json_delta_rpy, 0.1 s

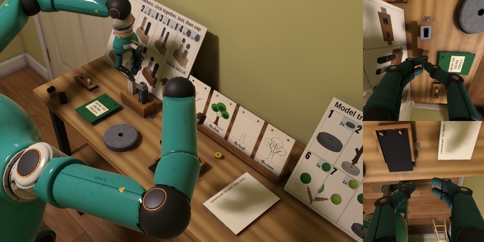R 390 -337 158, -1 0 -100, -1 -100 0, 32, tips 0 -25 146, 12 24 147, -12 24 147. L 569 87 138, 7 -3 -100, -100 2 -7, 0, tips 0 9 144, 12 -7 146, -12 -8 146. Base. Camera -109 -860 980, 51 53 -68, 72 -69 1

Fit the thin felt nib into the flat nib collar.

{"right": {"grip": 0.26}, "left": {"position": {"x": 0.0, "y": -0.2, "z": -1.6}}}
